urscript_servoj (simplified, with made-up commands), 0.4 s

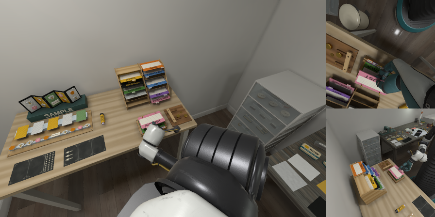R joints -20 13 119 -16 -74 -129, 339 -405 76, 71 -65 -27, -20 19 -96, 0, tips 15 40 124, 24 52 125, 6 53 124, -10 42 56, -22 42 51. Torso joints 459. Base. Head -55 48. Camera 34 -68 710, 39 -55 -74, -82 -58 0
servoj([-0.3460, 0.2294, 2.0711, -0.2766, -1.2882, -2.2527])
rq_move(255)
set_thumb([0.015, 0.040, 0.124])
set_index([0.024, 0.052, 0.125])
set_middle([0.006, 0.053, 0.124])
set_ring([-0.010, 0.042, 0.056])
set_little([-0.022, 0.042, 0.051])
set_torso([0.459])
set_base([0.000, 0.000, 0.0000])
set_head([-0.9555, 0.8358])

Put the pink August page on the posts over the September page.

servoj([-0.2688, 0.2928, 2.0655, -0.0956, -1.4794, -2.2891])
set_thumb([0.017, 0.052, 0.120])
set_index([0.022, 0.047, 0.123])
set_middle([0.006, 0.049, 0.122])
